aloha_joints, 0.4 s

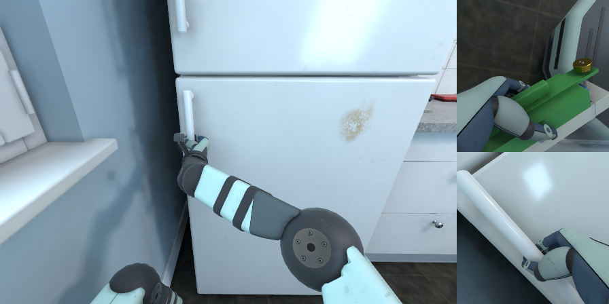R joints 121 -16 56 48 34 34 64, 730 128 905, 73 68 4, 68 -73 1, 0, tips 13 37 102, 17 46 104, 3 39 104, -11 43 102. L joints 88 -9 2 77 -2 -41 -21, 324 144 320, -84 32 -44, -30 41 86, 62, tips 12 -4 106, 18 -82 106, 3 -77 106, -11 -76 103. Torso joints 367. Base. Head 0 25. Camera 150 2 1133, 90 0 -43, 0 -100 0
[1.544, -0.160, 0.039, 1.338, -0.033, -0.708, -0.369, 0.78, 0.012, -0.004, 0.106, 0.018, -0.082, 0.106, 0.003, -0.077, 0.106, -0.011, -0.076, 0.103, 2.103, -0.275, 0.975, 0.846, 0.591, 0.593, 1.116, 0.00, 0.013, 0.037, 0.102, 0.017, 0.046, 0.104, 0.003, 0.039, 0.104, -0.011, 0.043, 0.102, 0.367, 0.000, 0.000, 0.000, 0.000, 0.435]

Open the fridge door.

[1.557, -0.164, 0.041, 1.355, -0.031, -0.700, -0.365, 0.59, 0.015, -0.037, 0.100, 0.017, -0.067, 0.108, 0.004, -0.061, 0.104, -0.010, -0.068, 0.103, 2.151, -0.235, 1.018, 0.980, 0.658, 0.652, 1.175, 0.00, 0.018, 0.066, 0.084, 0.017, 0.029, 0.096, 0.004, 0.032, 0.100, -0.010, 0.037, 0.100, 0.367, 0.000, 0.000, 0.000, 0.000, 0.435]
